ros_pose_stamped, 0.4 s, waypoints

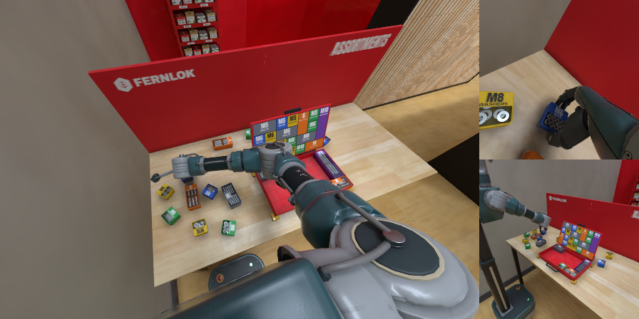R 571 87 40, 0 0 -100, 99 12 0, 54, tips 15 12 124, 24 81 126, 6 81 126, -10 40 66, -22 39 60. Base. Head -20 55. Camera 122 -26 712, 54 -19 -82, -34 -94 0
pose: {position: {x: 0.5708, y: 0.0871, z: 0.0401}, orientation: {x: -0.665, y: -0.747, z: 0.000, w: 0.001}}
gripper: {position: 0.0545}
thumb: {thumb_x: 0.0155, thumb_y: 0.0118, thumb_z: 0.1244}
index: {index_x: 0.0240, index_y: 0.0813, index_z: 0.1255}
middle: {middle_x: 0.0063, middle_y: 0.0813, middle_z: 0.1256}
ring: {ring_x: -0.0103, ring_y: 0.0404, ring_z: 0.0664}
little: {little_x: -0.0217, little_y: 0.0388, little_z: 0.0597}
base: {forward: 0.0000, left: 0.0000, turn_left: 0.000}
head: {pan: -0.348, tilt: 0.961}

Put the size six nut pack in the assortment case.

pose: {position: {x: 0.5702, y: 0.0872, z: 0.0367}, orientation: {x: -0.665, y: -0.747, z: -0.001, w: 0.001}}
gripper: {position: 0.0350}
thumb: {thumb_x: 0.0159, thumb_y: 0.0236, thumb_z: 0.1231}
index: {index_x: 0.0231, index_y: 0.0747, index_z: 0.1248}
middle: {middle_x: 0.0063, middle_y: 0.0746, middle_z: 0.1239}
ring: {ring_x: -0.0103, ring_y: 0.0404, ring_z: 0.0639}
little: {little_x: -0.0207, little_y: 0.0388, little_z: 0.0577}
base: {forward: 0.0000, left: 0.0001, turn_left: 0.000}
